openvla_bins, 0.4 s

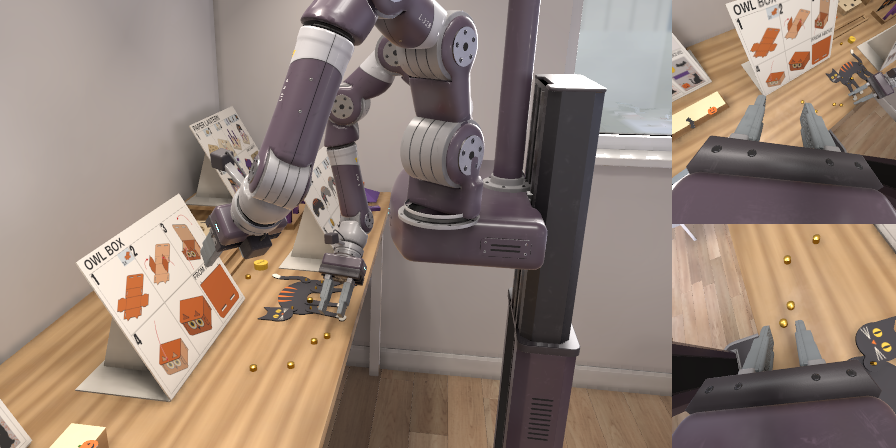R -9 188 1347, -26 88 -40, -94 -13 33, 33. L -165 40 920, -43 43 79, 81 -20 55, 50. Base. Camera 1478, 0 -94 -33

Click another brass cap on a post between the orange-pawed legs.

127 132 125 128 128 128 89 128 128 128 128 128 128 135 128 128 128
